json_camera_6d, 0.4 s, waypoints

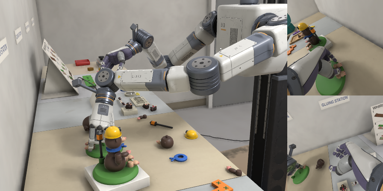R -135 -98 1226, -15 85 -51, -97 -4 23, 40, tips 15 19 124, 21 74 125, 4 75 125, -12 75 122, -27 77 109. L -170 159 955, -26 93 24, -15 -29 94, 14, tips 15 -26 124, 15 -67 125, 7 -43 69, -10 -41 62, -22 -40 56. Base. Camera 470, -4 -95 -31
{"right": {"position": [-0.135, -0.098, 1.226], "rotation": [-0.176, -0.529, -0.830, -0.973, -0.036, 0.229], "gripper": 0.040, "thumb": [0.015, 0.019, 0.124], "index": [0.021, 0.074, 0.125], "middle": [0.004, 0.075, 0.125], "ring": [-0.012, 0.075, 0.122], "little": [-0.027, 0.077, 0.109]}, "left": {"position": [-0.170, 0.159, 0.955], "rotation": [-0.953, -0.212, -0.217, -0.151, -0.291, 0.945], "gripper": 0.014, "thumb": [0.015, -0.026, 0.124], "index": [0.015, -0.067, 0.125], "middle": [0.007, -0.043, 0.069], "ring": [-0.010, -0.041, 0.062], "little": [-0.022, -0.040, 0.056]}, "base": [0.000, 0.000, 0.000]}

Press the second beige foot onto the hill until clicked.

{"right": {"position": [-0.135, -0.098, 1.226], "rotation": [-0.176, -0.529, -0.830, -0.973, -0.036, 0.229], "gripper": 0.040, "thumb": [0.015, 0.020, 0.124], "index": [0.021, 0.074, 0.126], "middle": [0.004, 0.075, 0.125], "ring": [-0.012, 0.075, 0.122], "little": [-0.027, 0.077, 0.109]}, "left": {"position": [-0.170, 0.143, 0.944], "rotation": [-0.984, -0.153, -0.088, -0.039, -0.298, 0.954], "gripper": 0.011, "thumb": [0.015, -0.029, 0.124], "index": [0.015, -0.065, 0.125], "middle": [0.006, -0.043, 0.074], "ring": [-0.010, -0.040, 0.065], "little": [-0.022, -0.041, 0.058]}, "base": [0.000, 0.000, 0.000]}
